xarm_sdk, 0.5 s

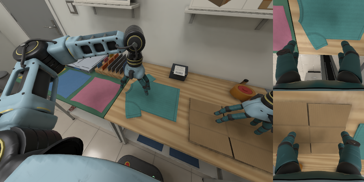R 412 -305 130, 0 0 -100, 0 100 0, 112, tips 19 -66 131, 19 66 131, -19 66 131, -19 -66 131. L 424 146 163, 0 0 -100, 0 -100 0, 112, tips 19 66 131, 19 -66 131, -19 -66 131, -19 66 131. Base. Head 20 49. Camera 127 30 498, 62 23 -75, 35 -94 0
right.set_servo_cartesian([411.9, -305.2, 129.9, -179.8, -0.1, -180.0])
right.set_gripper_position(850)
right.move_thumb(18.6, -65.8, 131.2)
right.move_index(18.6, 65.7, 131.2)
right.move_middle(-18.6, 65.7, 131.2)
right.move_ring(-18.6, -65.7, 131.2)
left.set_servo_cartesian([423.6, 145.8, 163.5, 179.9, 0.2, 0.0])
left.set_gripper_position(850)
left.move_thumb(18.6, 66.1, 131.0)
left.move_index(18.6, -66.1, 131.1)
left.move_middle(-18.6, -66.1, 131.1)
left.move_ring(-18.6, 66.1, 131.0)
base.move(0.0, 0.0, 0.0)
head.move(20.2, 48.7)

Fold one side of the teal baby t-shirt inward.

right.set_servo_cartesian([411.5, -306.7, 129.5, -180.0, -0.1, -180.0])
left.set_servo_cartesian([423.2, 144.2, 163.9, 180.0, 0.1, 0.0])
base.move(8.8, 40.2, -1.5)
